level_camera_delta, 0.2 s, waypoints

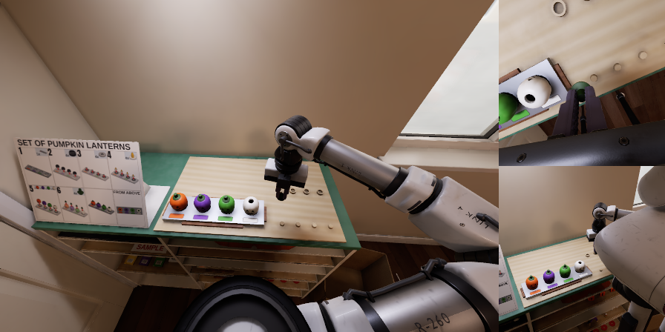R 102 429 329, 1 100 -1, 95 -1 -30, 11. Base. Camera 1448, 0 68 73, 100 0 0

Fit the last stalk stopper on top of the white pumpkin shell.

R446503509500500501495 B500500500
